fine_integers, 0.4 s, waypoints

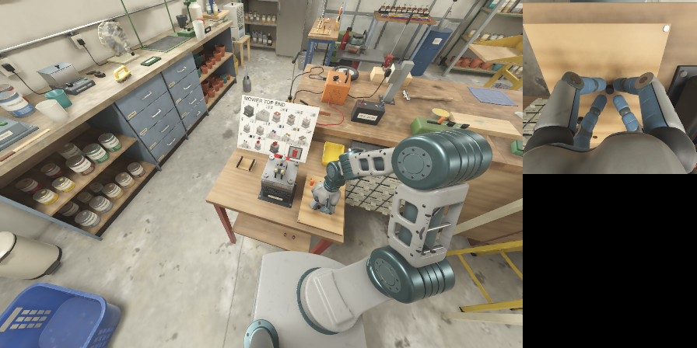R 420 -31 23, 0 0 -100, 81 59 0, 24, tips 0 -22 157, 21 0 157, 0 21 157, -21 0 157. Base. Camera 13 175 748, 60 10 -80, 16 -99 0
42030,-3091,2274,-14266,-27956,-21,2386,0,-2177,15681,2078,0,15694,0,2109,15661,-2059,0,15686,0,0,0

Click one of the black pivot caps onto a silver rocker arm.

42021,-3095,1645,-14270,-27965,-32,2096,0,-1909,15655,1612,0,15608,0,1783,15587,-1644,0,15648,5,0,3
